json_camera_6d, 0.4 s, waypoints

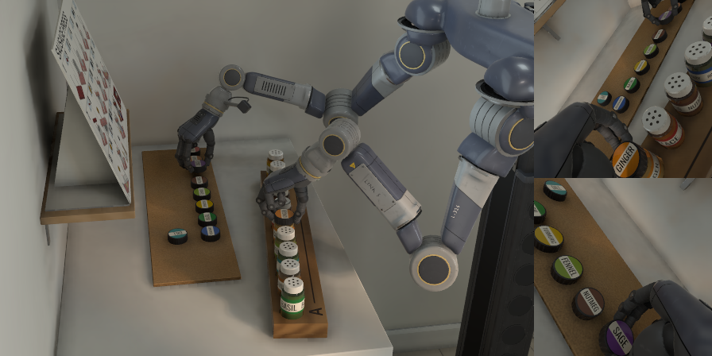R -179 -36 1919, -3 88 47, -81 26 -53, 35, tips 16 19 124, 24 70 125, 6 69 125, -10 41 57, -22 41 51. L 34 78 1584, -3 88 47, 92 21 -33, 37, tips 15 -17 124, 25 -70 125, 6 -70 124, -10 -43 56, -22 -42 51. Base. Camera 1772, 3 -88 -47
{"right": {"position": [-0.179, -0.036, 1.919], "rotation": [0.587, 0.393, -0.707, -0.809, 0.256, -0.529], "gripper": 0.035, "thumb": [0.016, 0.019, 0.124], "index": [0.024, 0.070, 0.125], "middle": [0.006, 0.069, 0.125], "ring": [-0.010, 0.041, 0.057], "little": [-0.022, 0.041, 0.051]}, "left": {"position": [0.034, 0.078, 1.584], "rotation": [0.391, -0.422, 0.818, 0.920, 0.209, -0.332], "gripper": 0.037, "thumb": [0.015, -0.017, 0.124], "index": [0.025, -0.070, 0.125], "middle": [0.006, -0.070, 0.124], "ring": [-0.010, -0.043, 0.056], "little": [-0.022, -0.042, 0.051]}, "base": [0.000, 0.000, 0.000]}

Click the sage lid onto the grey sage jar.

{"right": {"position": [-0.134, -0.060, 1.880], "rotation": [0.570, 0.399, -0.719, -0.821, 0.248, -0.514], "gripper": 0.021, "thumb": [0.018, 0.052, 0.114], "index": [0.022, 0.054, 0.121], "middle": [0.005, 0.052, 0.118], "ring": [-0.011, 0.042, 0.056], "little": [-0.021, 0.041, 0.051]}, "left": {"position": [0.032, 0.058, 1.575], "rotation": [0.390, -0.424, 0.818, 0.920, 0.205, -0.332], "gripper": 0.054, "thumb": [0.015, -0.009, 0.123], "index": [0.024, -0.081, 0.125], "middle": [0.006, -0.081, 0.124], "ring": [-0.010, -0.043, 0.059], "little": [-0.021, -0.040, 0.053]}, "base": [0.000, 0.000, 0.000]}
